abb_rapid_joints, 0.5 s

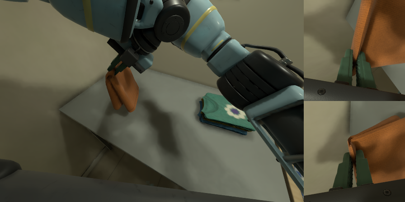R joints 124 -7 -64 41 108 -75 -135, 610 162 1076, -6 75 -66, 3 -66 -75, 8. L joints 161 7 -119 91 109 -116 66, 487 154 1077, 5 76 -65, 4 -65 -76, 8. Torso joints 355. Base. Head 6 49. Camera 211 4 1253, 66 7 -75, 10 -100 0
T_ROB_R: MoveAbsJ [124.2,-7.2,-63.7,41.5,107.6,-75.3,-135.5], vmax, fine, tool0;
T_ROB_R: g_MoveTo 7.7;
T_ROB_L: MoveAbsJ [160.8,6.9,-118.6,91.4,109.3,-115.8,66.2], vmax, fine, tool0;
T_ROB_L: g_MoveTo 7.6;
Set_torso [355.2];
Set_base [0.0,0.0,0.0];
Set_head [5.7,48.8];

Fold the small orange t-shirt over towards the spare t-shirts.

T_ROB_R: MoveAbsJ [124.2,-7.3,-63.7,41.5,107.6,-75.2,-135.4], vmax, fine, tool0;
T_ROB_L: MoveAbsJ [160.9,7.0,-118.6,91.5,109.3,-115.8,66.3], vmax, fine, tool0;
Set_base [0.7,-3.2,-0.5];
Set_head [5.8,48.8];
